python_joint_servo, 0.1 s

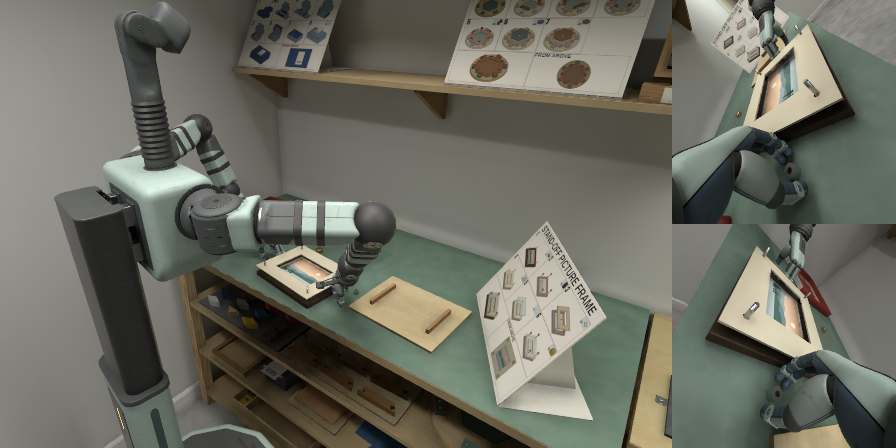R joints 96 49 40 109 8 6 -98, 437 -167 872, 1 0 -100, 54 84 1, 30, tips 12 18 105, 20 60 105, 5 61 105, -8 34 55. L joints 109 32 12 110 -16 6 -87, 432 173 872, 0 1 -100, -53 85 0, 31, tips 13 -17 104, 20 -61 105, 5 -61 105, -8 -33 56. Torso joints 829. Base. Camera -276 -909 1617, 62 65 -43, 72 -69 -1
right.servo_j([1.683, 0.857, 0.703, 1.907, 0.141, 0.108, -1.713])
right.gripper.move(0.030)
right.move_thumb(0.012, 0.018, 0.105)
right.move_index(0.020, 0.060, 0.105)
right.move_middle(0.005, 0.061, 0.105)
right.move_ring(-0.008, 0.034, 0.055)
left.servo_j([1.895, 0.555, 0.203, 1.912, -0.278, 0.105, -1.514])
left.gripper.move(0.031)
left.move_thumb(0.013, -0.017, 0.104)
left.move_index(0.020, -0.061, 0.105)
left.move_middle(0.005, -0.061, 0.105)
left.move_ring(-0.008, -0.033, 0.056)
torso.move(0.829)
base.move(0.000, 0.000, 0.000)

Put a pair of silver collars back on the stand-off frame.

right.servo_j([1.680, 0.855, 0.702, 1.904, 0.140, 0.107, -1.713])
right.gripper.move(0.022)
right.move_thumb(0.012, 0.023, 0.104)
right.move_index(0.020, 0.056, 0.106)
right.move_middle(0.005, 0.056, 0.105)
left.servo_j([1.894, 0.552, 0.203, 1.909, -0.274, 0.103, -1.510])
left.gripper.move(0.022)
left.move_thumb(0.013, -0.022, 0.104)
left.move_index(0.020, -0.057, 0.105)
left.move_middle(0.005, -0.058, 0.105)
